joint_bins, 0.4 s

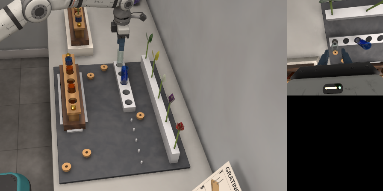R joints -23 61 47 0 73 23, 733 285 158, 0 0 -100, 0 -100 0, 41. Torso joints 562. Base. Camera 481 -999 1154, 21 68 -70, 98 -20 9

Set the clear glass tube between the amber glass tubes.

128 130 127 128 128 128 96 128 128 128 128
